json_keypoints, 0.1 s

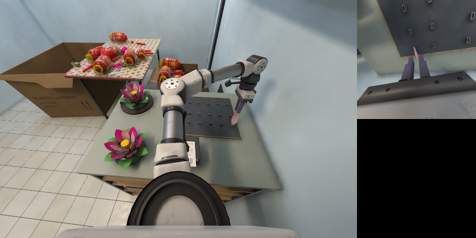R 691 -315 120, -19 0 -98, 98 -9 -19, 14. Base. Head 0 50. Camera 247 0 572, 64 0 -77, 0 -100 0
{"arm": {"points": [714.0, -315.7, 237.5, 674.4, -313.6, 123.0, 707.7, -316.7, 116.5]}, "base": [0.0, 0.0, 0.000], "head": [0.000, 0.874]}

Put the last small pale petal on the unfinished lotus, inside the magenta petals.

{"arm": {"points": [713.7, -317.1, 231.1, 674.7, -314.6, 116.4, 708.0, -317.6, 110.1]}, "base": [0.0, 0.1, 0.000]}
